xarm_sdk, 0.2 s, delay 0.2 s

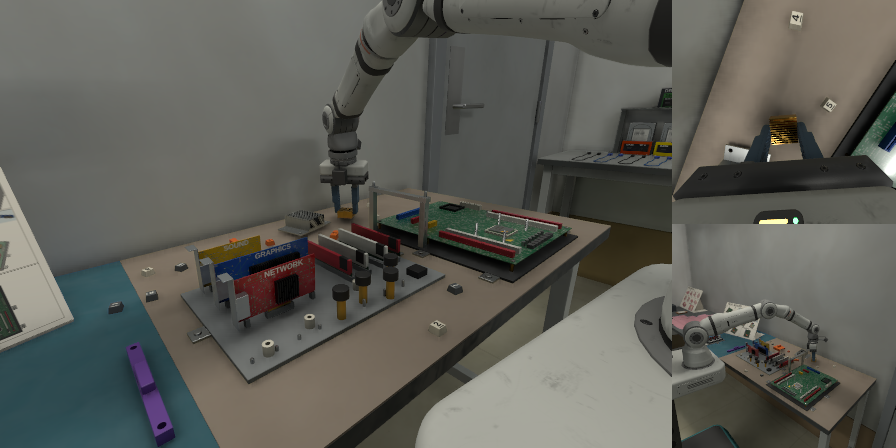R 786 -195 28, 9 -10 -99, -78 -63 -1, 37. Base. Camera 83 274 268, 81 -50 -32, -54 -84 -3
arm.set_servo_cartesian([786.4, -194.9, 27.9, -179.6, -7.8, -51.2])
arm.set_gripper_position(283)
base.move(0.0, 0.0, 0.0)

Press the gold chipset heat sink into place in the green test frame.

arm.set_servo_cartesian([741.2, -264.9, 76.0, -179.5, -8.0, -61.0])
arm.set_gripper_position(0)
base.move(0.2, 0.0, 0.0)
